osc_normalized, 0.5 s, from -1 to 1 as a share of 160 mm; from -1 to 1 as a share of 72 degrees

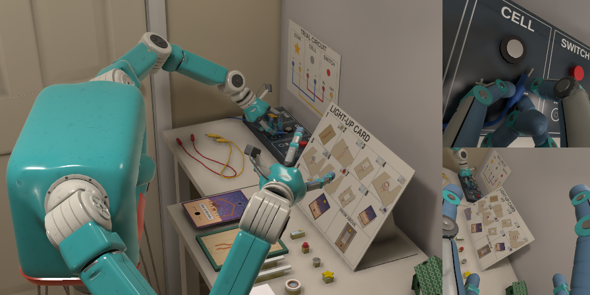R 438 -194 432, 32 94 -11, 94 -33 -12, 126, tips 0 -73 123, 72 0 123, 0 72 123, -72 0 123. L 482 666 43, 64 -7 -77, 76 -6 64, 0, tips 0 20 123, 11 0 124, 0 17 79, -10 0 124. Base. Camera 290 -1390 1159, 1 87 -50, 100 -2 -2

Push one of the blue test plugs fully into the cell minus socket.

[0.000, 0.000, 0.000, 0.000, 0.000, 0.000, -1.00, 0.000, 0.000, 0.000, 0.000, 0.000, 0.000, 0.000, 0.000, 0.000, 0.000, 0.000, 0.000, 0.010, -0.009, 0.155, 0.000, 0.000, 0.000, 1.00, 0.000, 0.000, 0.000, -0.041, 0.000, -0.022, 0.000, 0.000, 0.000, 0.036, 0.000, -0.022, 0.000, 0.000, 0.000]
